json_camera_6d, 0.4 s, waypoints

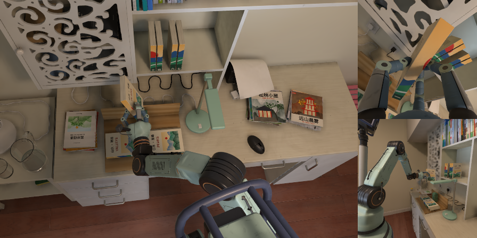R -173 -49 1224, -23 -85 48, 93 -34 -15, 14, tips 0 -21 146, 6 11 142, -5 11 142. Base. Camera 1457, 8 -43 -90
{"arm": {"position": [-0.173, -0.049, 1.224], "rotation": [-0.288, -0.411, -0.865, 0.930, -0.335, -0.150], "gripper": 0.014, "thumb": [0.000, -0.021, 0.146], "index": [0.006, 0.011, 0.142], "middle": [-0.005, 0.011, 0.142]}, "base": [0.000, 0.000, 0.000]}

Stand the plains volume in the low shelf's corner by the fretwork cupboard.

{"arm": {"position": [-0.127, -0.119, 1.168], "rotation": [0.054, -0.458, -0.887, 0.975, -0.168, 0.146], "gripper": 0.000, "thumb": [0.000, 0.007, 0.130], "index": [-0.013, -0.007, 0.124], "middle": [0.014, -0.008, 0.123]}, "base": [0.000, 0.000, 0.000]}
